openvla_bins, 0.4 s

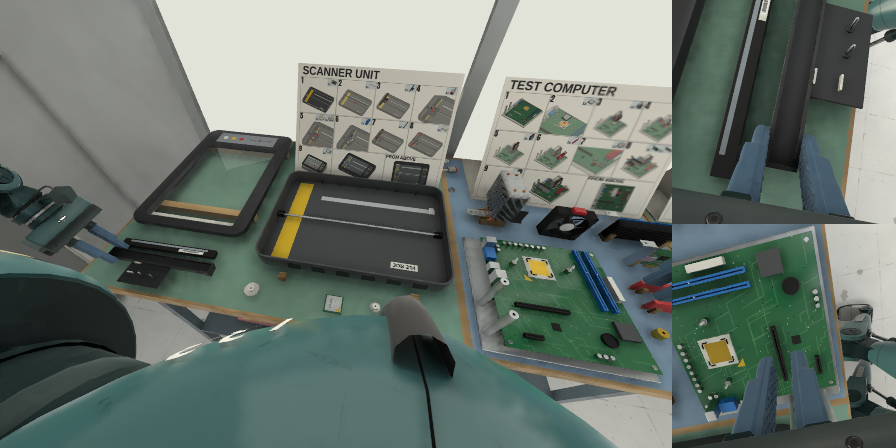R 446 85 337, 0 64 77, -18 75 -63, 13. L -484 61 547, 52 61 59, -18 76 -63, 24. Base. Head 14 50. Camera 495, 0 -64 -77

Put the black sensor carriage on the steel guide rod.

128 128 128 128 128 128 30 162 95 95 129 106 112 0 128 128 128 128 128
